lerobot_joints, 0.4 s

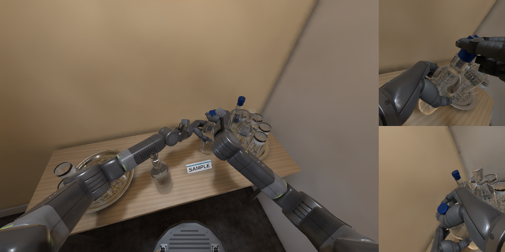R joints 27 24 -45 117 -22 -73 133, 539 -93 276, 76 53 -37, 57 -82 0, 4, tips 16 33 123, 18 55 123, 6 48 64, -10 43 56, -22 42 51. L joints 44 17 -63 76 65 -20 50, 529 -103 151, -10 -87 -48, -99 12 -1, 65, tips 15 -6 124, 22 -86 125, 5 -86 126, -11 -87 122, -27 -83 109. Torso joints 349. Base. Head 0 47. Camera 76 -1 700, 67 0 -74, 0 -100 0
{"right_j1.pos": 27.1, "right_j2.pos": 23.8, "right_j3.pos": -45.3, "right_j4.pos": 116.7, "right_j5.pos": -22.3, "right_j6.pos": -73.0, "right_j7.pos": 132.8, "right_grip.pos": 4, "right_thumb_x.pos": 16.3, "right_thumb_y.pos": 33.3, "right_thumb_z.pos": 122.7, "right_index_x.pos": 17.6, "right_index_y.pos": 55.3, "right_index_z.pos": 122.7, "right_middle_x.pos": 6.1, "right_middle_y.pos": 48.4, "right_middle_z.pos": 64.1, "right_ring_x.pos": -9.9, "right_ring_y.pos": 42.6, "right_ring_z.pos": 55.6, "right_little_x.pos": -21.9, "right_little_y.pos": 41.8, "right_little_z.pos": 50.7, "left_j1.pos": 43.6, "left_j2.pos": 17.5, "left_j3.pos": -63.2, "left_j4.pos": 75.8, "left_j5.pos": 65.4, "left_j6.pos": -19.8, "left_j7.pos": 49.5, "left_grip.pos": 68, "left_thumb_x.pos": 15.0, "left_thumb_y.pos": -5.5, "left_thumb_z.pos": 124.4, "left_index_x.pos": 22.2, "left_index_y.pos": -85.6, "left_index_z.pos": 125.4, "left_middle_x.pos": 5.2, "left_middle_y.pos": -86.4, "left_middle_z.pos": 125.5, "left_ring_x.pos": -11.1, "left_ring_y.pos": -86.6, "left_ring_z.pos": 121.7, "left_little_x.pos": -27.2, "left_little_y.pos": -82.9, "left_little_z.pos": 109.0, "t1.pos": 348.7, "forward.pos": 0.0, "left.pos": 0.0, "turn_left.pos": 0.0, "pan.pos": -0.1, "tilt.pos": 47.0}

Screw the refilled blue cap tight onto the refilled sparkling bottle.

{"right_j1.pos": 28.0, "right_j2.pos": 27.8, "right_j3.pos": -44.9, "right_j4.pos": 117.9, "right_j5.pos": -15.9, "right_j6.pos": -68.4, "right_j7.pos": 131.1, "right_grip.pos": 6, "right_thumb_x.pos": 16.2, "right_thumb_y.pos": 32.0, "right_thumb_z.pos": 122.8, "right_index_x.pos": 17.1, "right_index_y.pos": 57.6, "right_index_z.pos": 122.8, "right_middle_x.pos": 6.1, "right_middle_y.pos": 47.9, "right_middle_z.pos": 64.6, "right_ring_x.pos": -9.8, "right_ring_y.pos": 41.7, "right_ring_z.pos": 56.0, "right_little_x.pos": -21.2, "right_little_y.pos": 40.9, "right_little_z.pos": 51.3, "left_j1.pos": 42.6, "left_j2.pos": 17.2, "left_j3.pos": -62.6, "left_j4.pos": 75.6, "left_j5.pos": 63.0, "left_j6.pos": -20.0, "left_j7.pos": 51.0, "left_grip.pos": 53, "left_thumb_x.pos": 14.1, "left_thumb_y.pos": -54.6, "left_thumb_z.pos": 112.5, "left_index_x.pos": 20.2, "left_index_y.pos": -58.7, "left_index_z.pos": 121.1, "left_middle_x.pos": 4.7, "left_middle_y.pos": -71.4, "left_middle_z.pos": 123.5, "left_ring_x.pos": -10.6, "left_ring_y.pos": -77.8, "left_ring_z.pos": 121.2, "left_little_x.pos": -27.2, "left_little_y.pos": -83.5, "left_little_z.pos": 108.9, "t1.pos": 347.8, "forward.pos": -0.1, "left.pos": 0.2, "turn_left.pos": 0.0, "pan.pos": 0.0, "tilt.pos": 47.0}
